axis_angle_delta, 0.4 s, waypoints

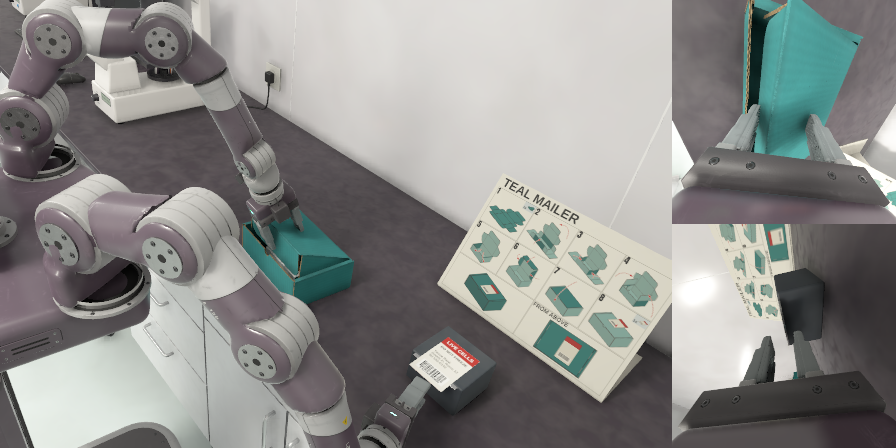R 480 -457 79, 93 36 -7, -7 -1 -100, 29. L 486 8 114, 35 0 -94, 94 0 35, 65. Base. Camera -46 -825 838, 52 64 -57, 82 -57 10

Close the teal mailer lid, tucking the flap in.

right position: 0.0 0.0 0.0
left position: -0.8 0.0 -1.0; rotation: 0.03 1.00 0.03 9.1; gripper: 7.8
base: 0.0 0.0 0.0
